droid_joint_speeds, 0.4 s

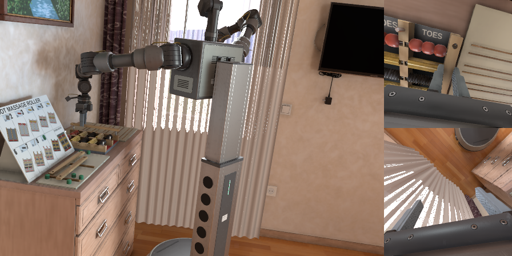R joints -12 132 2 133 -52 21 146, 344 -451 347, 0 0 -100, 0 100 0, 110. L joints 77 33 -95 65 -74 -5 -24, 596 338 84, 0 0 -100, 56 -83 0, 19. Torso joints 892. Base. Camera -1060 1475 601, 60 -76 -24, -76 -64 11

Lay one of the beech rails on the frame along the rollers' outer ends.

[0.00, 0.00, 0.00, 0.00, 0.00, 0.00, 0.00, 0.00, -0.08, -0.05, -0.03, -0.13, 0.09, 0.00, -0.07, 1.00, 0.000, 0.000, 0.000, 0.000]
